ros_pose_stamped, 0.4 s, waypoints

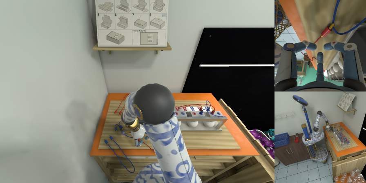R 370 112 910, 1 -34 -94, 86 -47 18, 22, tips 0 -20 132, 16 9 133, -16 9 133. Base. Head 0 40. Camera 25 151 1607, 76 0 -64, 0 -100 0
pose: {position: {x: 0.3703, y: 0.1116, z: 0.9101}, orientation: {x: 0.854, y: 0.491, z: -0.082, w: 0.151}}
gripper: {position: 0.0222}
thumb: {thumb_x: 0.0000, thumb_y: -0.0196, thumb_z: 0.1325}
index: {index_x: 0.0165, index_y: 0.0095, index_z: 0.1328}
middle: {middle_x: -0.0161, middle_y: 0.0093, middle_z: 0.1326}
base: {forward: 0.0000, left: 0.0000, turn_left: 0.000}
head: {pan: 0.002, tilt: 0.701}

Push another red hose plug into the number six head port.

pose: {position: {x: 0.3704, y: 0.1118, z: 0.9337}, orientation: {x: 0.854, y: 0.490, z: -0.082, w: 0.151}}
gripper: {position: 0.0136}
thumb: {thumb_x: 0.0000, thumb_y: -0.0157, thumb_z: 0.1305}
index: {index_x: 0.0115, index_y: 0.0065, index_z: 0.1298}
middle: {middle_x: -0.0111, middle_y: 0.0063, middle_z: 0.1295}
base: {forward: -0.0001, left: 0.0001, turn_left: 0.000}
